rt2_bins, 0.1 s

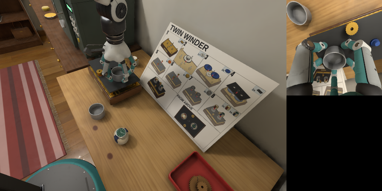R 531 214 101, 0 0 -100, 90 43 0, 71, tips 0 -43 146, 41 -14 146, 26 35 146, -26 35 146, -42 -13 146. Camera 396 -240 505, 33 57 -76, 89 -45 5

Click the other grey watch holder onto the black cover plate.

0 128 128 133 128 128 128 141 128 128 128 128 128 128 128 128 128 128 128 128 128 128 128
